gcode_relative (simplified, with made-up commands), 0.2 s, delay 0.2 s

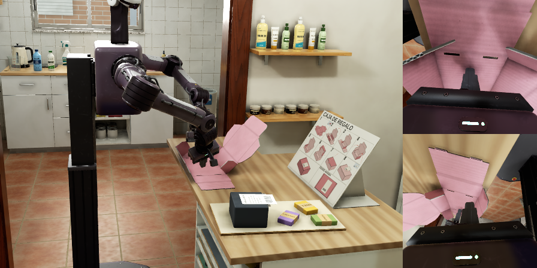R 349 -239 965, 14 62 -77, -94 -17 -30, 0. L 405 35 892, 0 -27 -96, 100 0 0, 0. Base. Camera -73 -1846 1583, 24 93 -29, 97 -24 4

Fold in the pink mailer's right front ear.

T1 G91 G1 X-21.9 Y-2.0 Z-9.4 A0.4 B-1.7 C1.7 S0.4
